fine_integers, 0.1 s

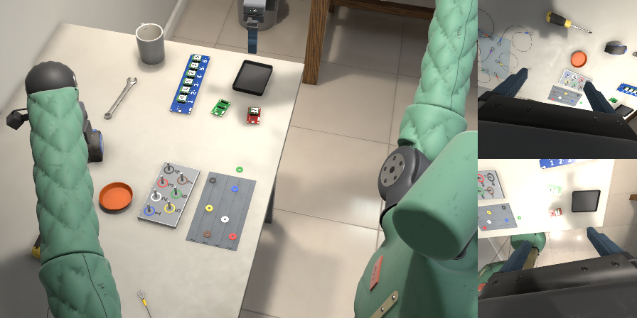R 461 -580 289, 0 0 -100, 0 -100 0, 110. L 773 -138 293, 0 0 -100, 0 -100 0, 110. Camera 368 578 1254, 7 -62 -78, -99 -12 1
46064,-57970,28916,-31406,1,21,11000,77308,-13790,29307,-31404,-11,13,11000

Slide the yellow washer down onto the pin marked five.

46015,-57938,28938,-31406,1,21,7000,77271,-13774,29349,-31404,-11,13,11000
